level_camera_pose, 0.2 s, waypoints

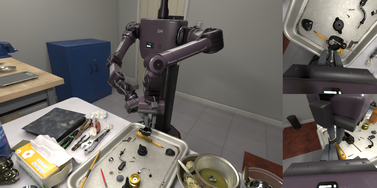R 49 445 649, 58 47 -66, -75 0 -66, 3. L 59 446 605, -1 100 -5, -100 0 5, 20. Camera 526, 2 43 90, 100 -5 0
R512611412558547434425500434003 L515611401499600495400500505020

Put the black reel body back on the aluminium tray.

R512611412558548434425500434000 L515611401499600495400500505000
